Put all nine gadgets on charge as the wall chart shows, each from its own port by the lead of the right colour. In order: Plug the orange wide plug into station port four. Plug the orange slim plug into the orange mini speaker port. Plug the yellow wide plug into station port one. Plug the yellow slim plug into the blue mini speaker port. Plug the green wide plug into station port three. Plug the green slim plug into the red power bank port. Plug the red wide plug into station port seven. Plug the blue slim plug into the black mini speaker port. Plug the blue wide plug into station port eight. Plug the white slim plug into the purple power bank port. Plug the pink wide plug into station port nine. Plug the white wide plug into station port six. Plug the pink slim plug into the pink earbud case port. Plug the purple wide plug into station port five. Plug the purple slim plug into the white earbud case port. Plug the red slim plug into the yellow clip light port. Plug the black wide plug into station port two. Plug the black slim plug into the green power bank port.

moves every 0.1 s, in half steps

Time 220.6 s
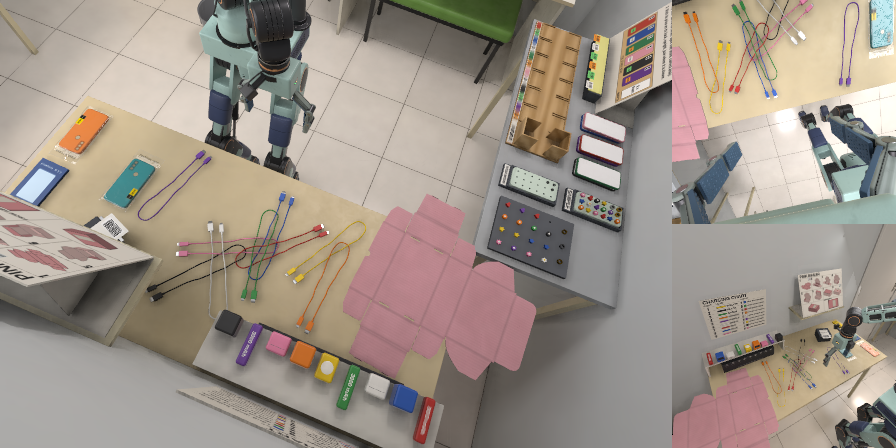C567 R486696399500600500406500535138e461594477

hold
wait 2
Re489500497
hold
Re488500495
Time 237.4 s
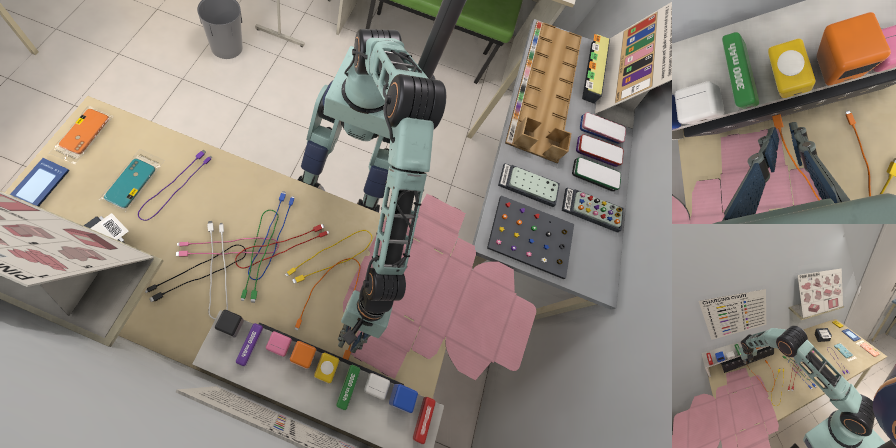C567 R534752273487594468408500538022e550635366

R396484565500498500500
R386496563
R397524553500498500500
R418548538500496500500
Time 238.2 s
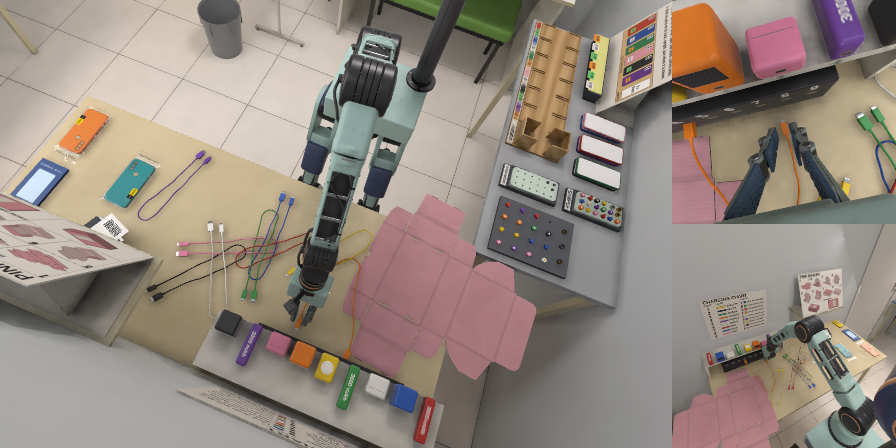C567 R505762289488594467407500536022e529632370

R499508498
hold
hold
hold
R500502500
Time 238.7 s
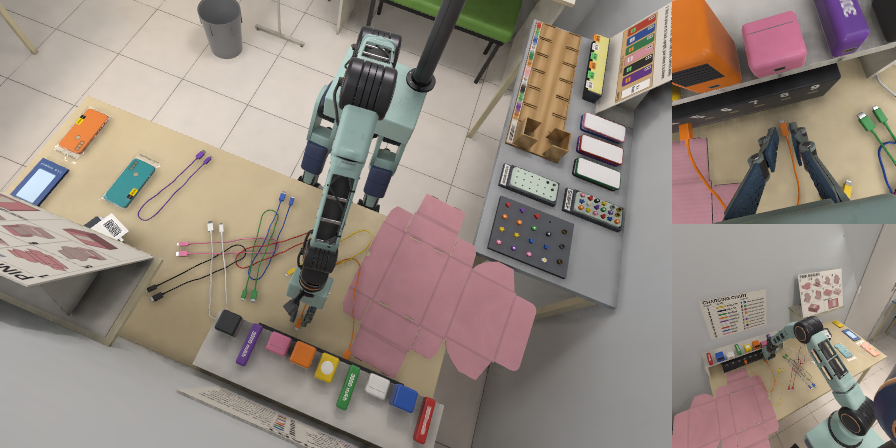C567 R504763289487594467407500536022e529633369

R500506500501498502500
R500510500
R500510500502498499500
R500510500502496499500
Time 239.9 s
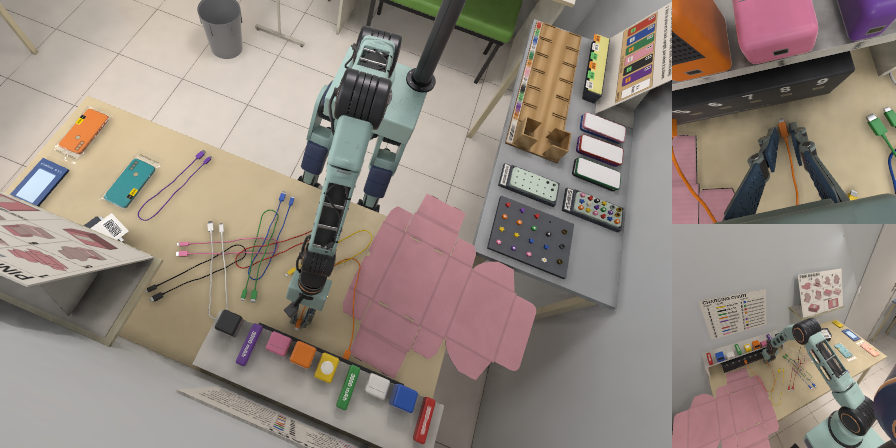C567 R504769289488594468405499532022e528637367

R500510500
R500510500
R500500500
hold
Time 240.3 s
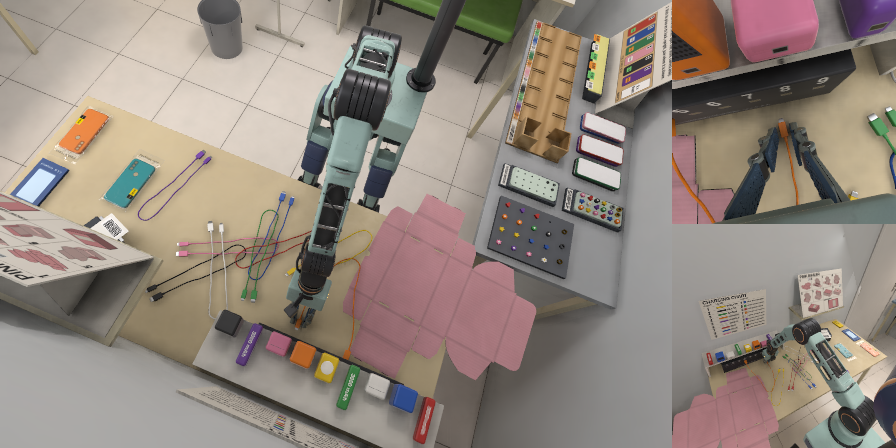C567 R504770289489594468405500532022e527638367

hold
hold
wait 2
R500500500500500500478
hold
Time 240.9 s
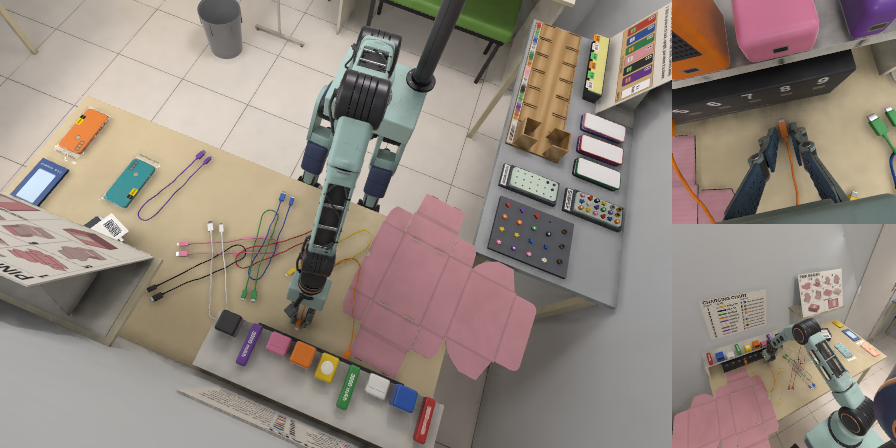C567 R504770289488594468405499532019e527638367

hold
hold
hold
hold
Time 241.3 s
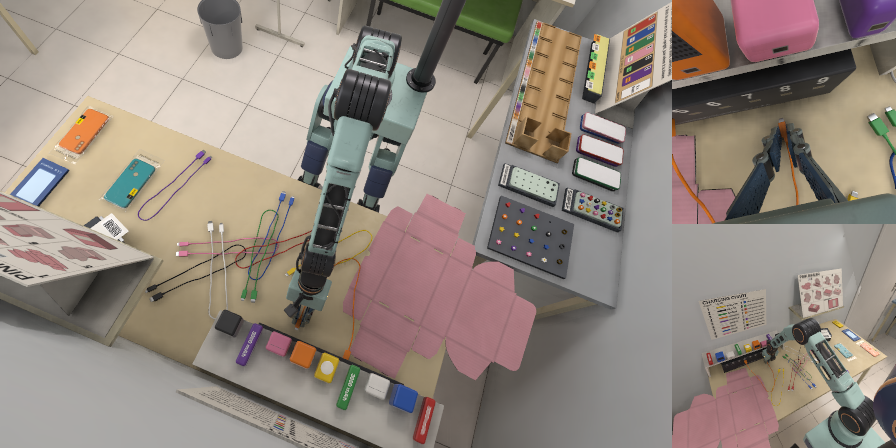C567 R504770289488594468405499532011e527638367

hold
hold
R500478500
R502454499
R503426501
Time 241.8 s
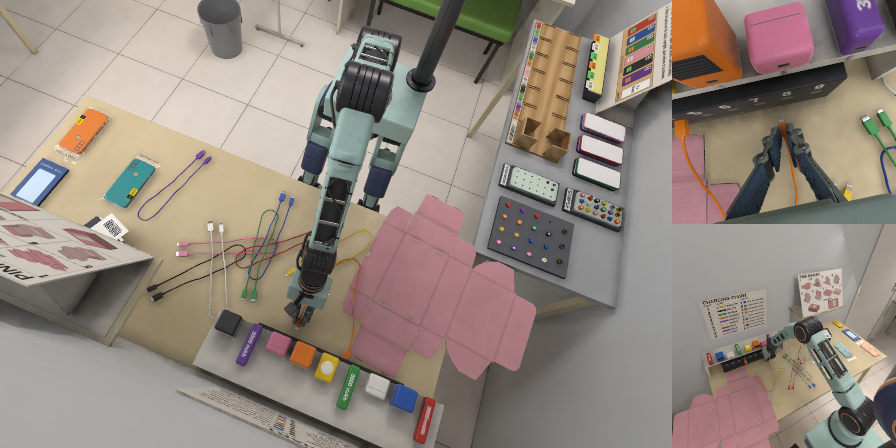C567 R505763289488594467405499532011e528635369

R504408500502502499500
R510398501502506499500
R517398502500508500500
R541422504500508500500
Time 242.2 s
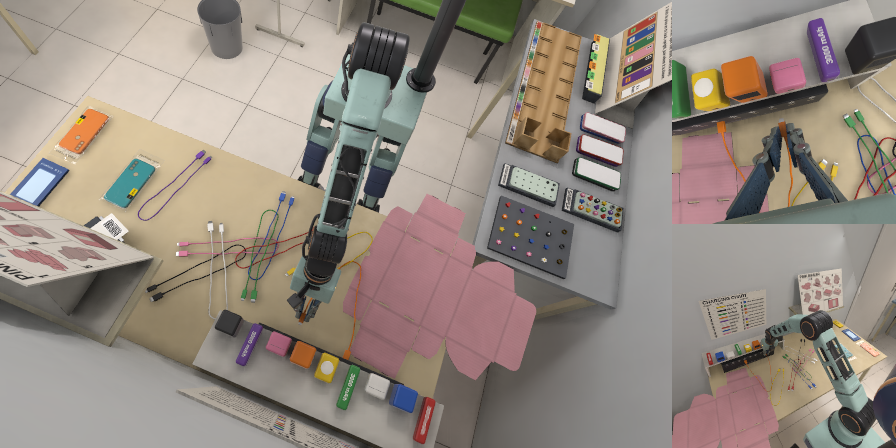C567 R508741289487594468407500536011e532622377

R559456498502506499500
R539488471
R506508446500502500500
R487514454
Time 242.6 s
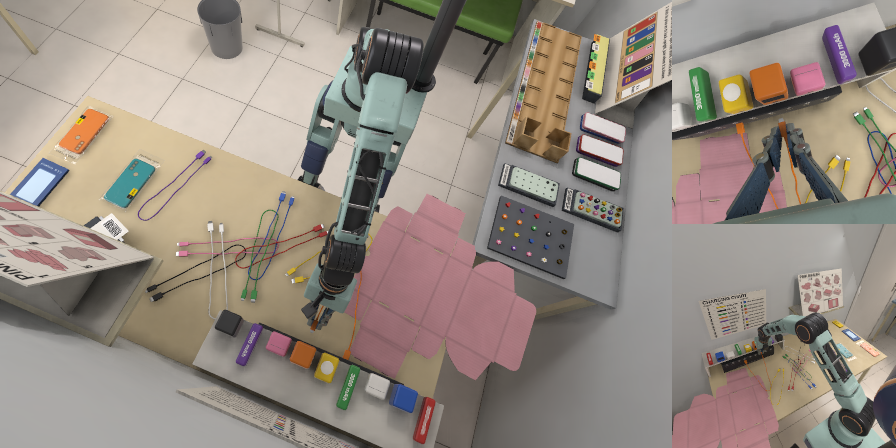C567 R514740282487594469408500538011e538623376

R491506473
R494498485
R493500488
R495502491
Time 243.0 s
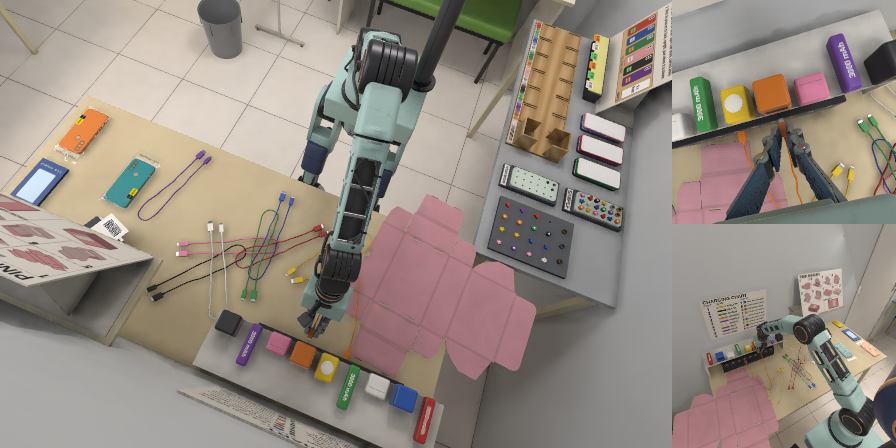C567 R512740279487594469408500538011e536626373

R499502494
hold
hold
hold
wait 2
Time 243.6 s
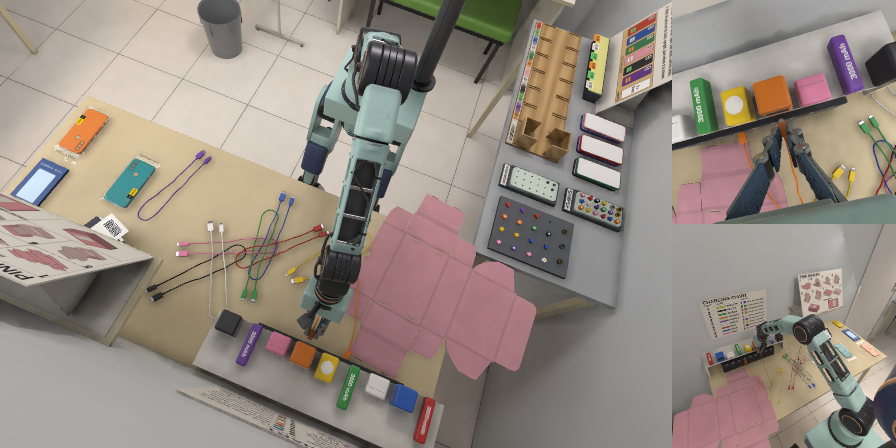C567 R512740278487594468408500538011e536627373

R498500497
R496498493
R495500491
R497500490
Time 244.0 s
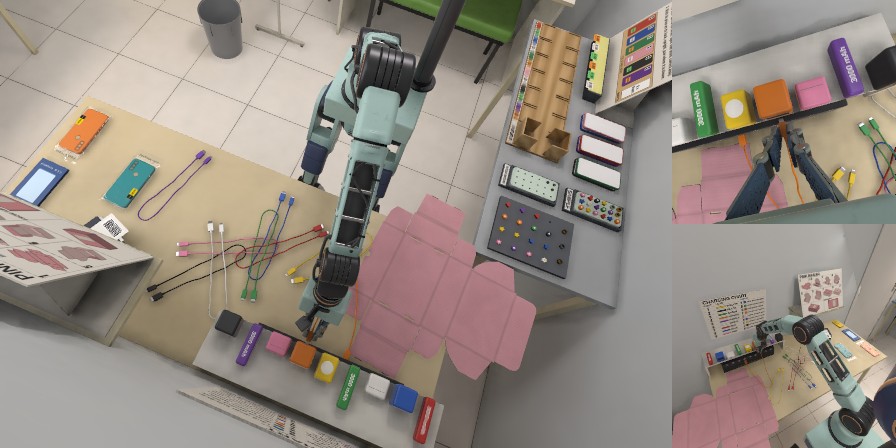C567 R512740277487594468408500538011e536628372

R497500490
R497500490
R496500489
R495500487
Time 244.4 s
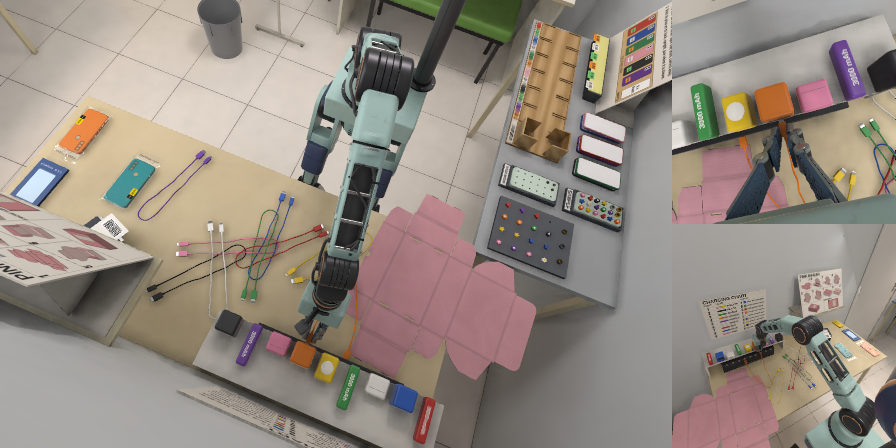C567 R511740276487594469408500538011e535629371

R494500485
R490500483
R490500483
R490500483
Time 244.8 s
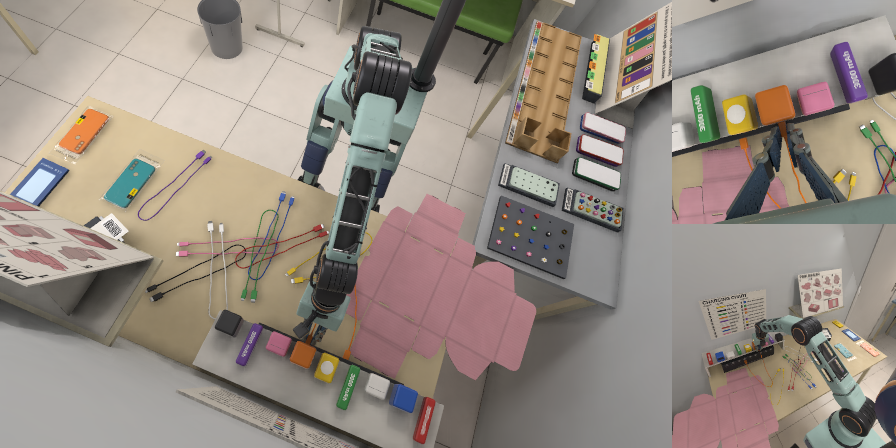C567 R511740275488595470408500538011e535631370

R499502498500500500500
R499502498497500502500
hold
hold
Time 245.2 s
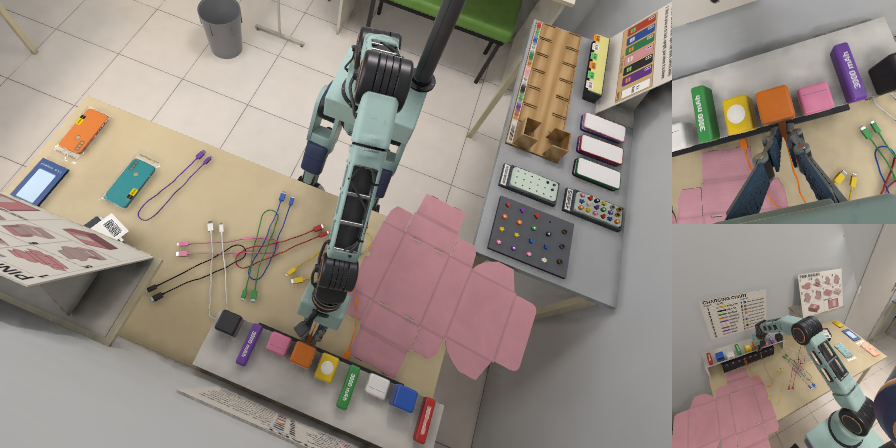C567 R511740275487594469408500538011e535630371

hold
R498500497500500500500
R500500500
hold
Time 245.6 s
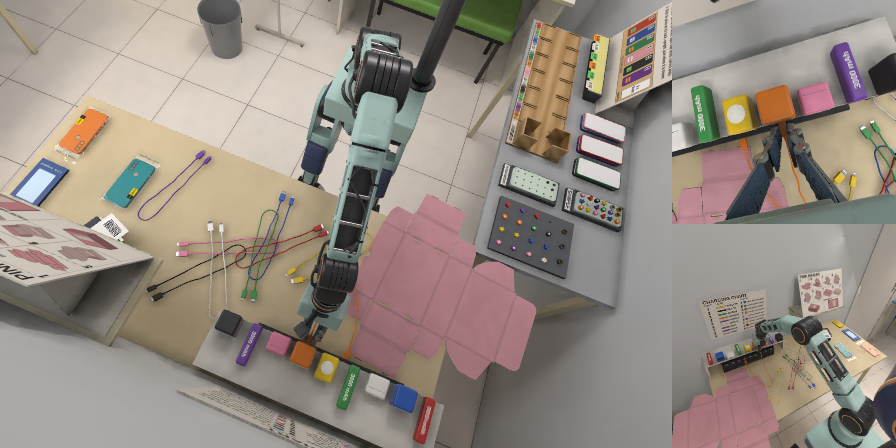C567 R511740275487594469408500538011e535630371

hold
hold
hold
R500500500500500500515
R500500500500500500510
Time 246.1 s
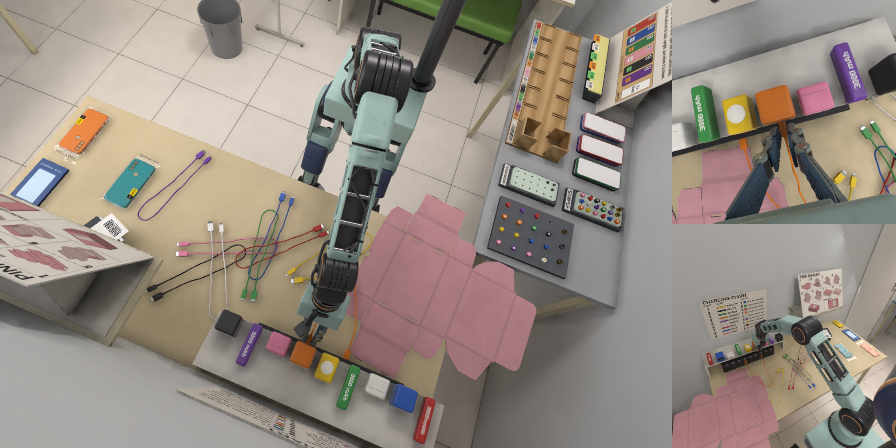C567 R511740275487594469408500538017e535630371

hold
hold
R504494507
R508482521498500501500
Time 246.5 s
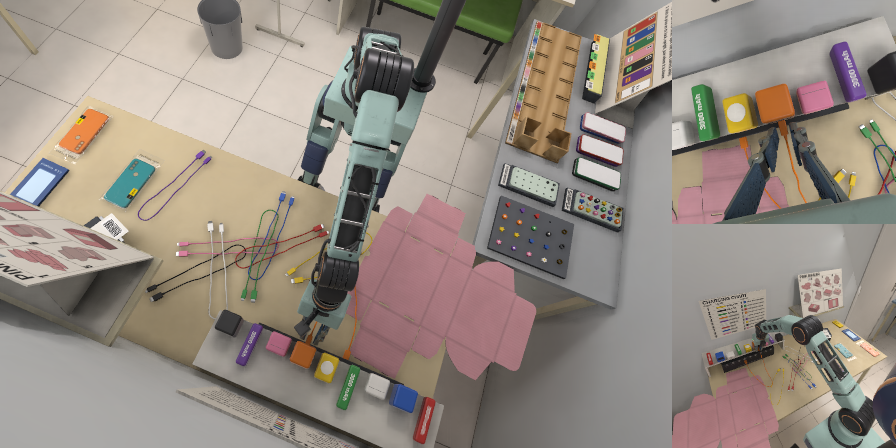C567 R512739276487594469408500538021e535629371

R508476526
R504480523
R496494537500514500500
R489506573500538500500
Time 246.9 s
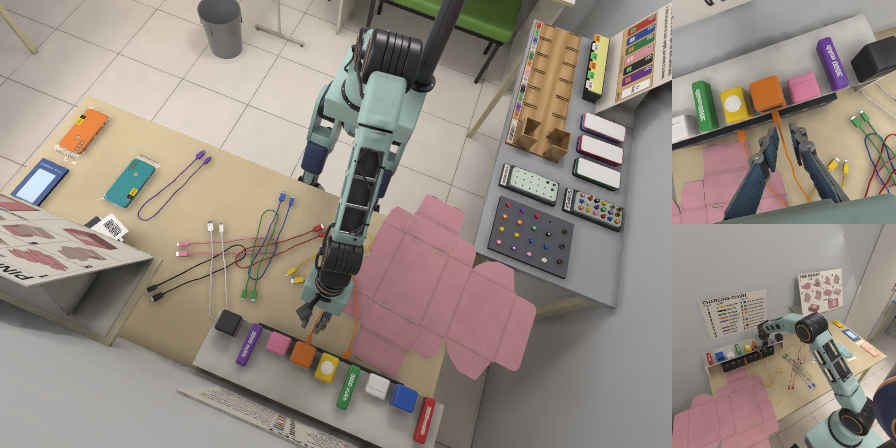C567 R511736284484594469411500545021e538623376

R486518600500558500500
R483532602500572500500
R479546595500578500500
R479554591500580500500
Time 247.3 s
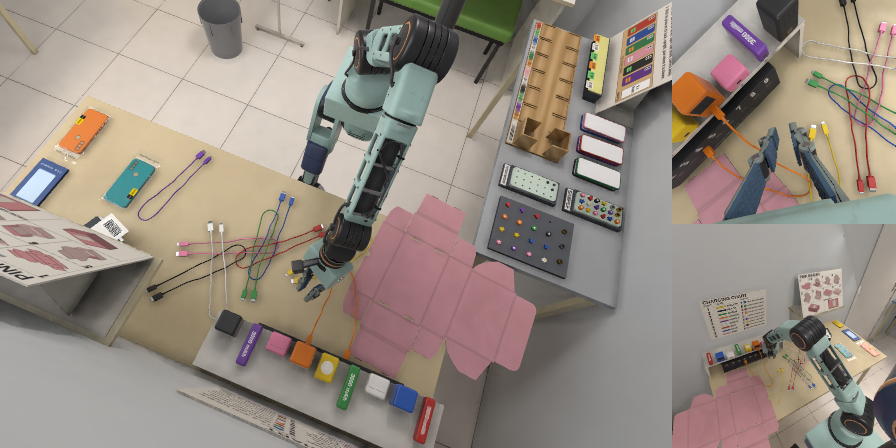C567 R507744305471594480446501584021e551619379

R482562580500574500500
R485576562501562502500
R491576540501542502500
R497560518500520500500
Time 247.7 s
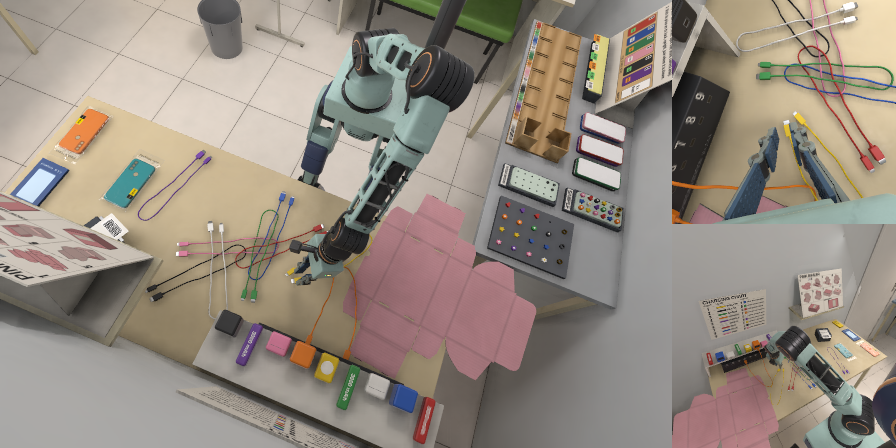C567 R504759317466594493483501599021e560628372

R499536505
R500520500
R502510499
hold
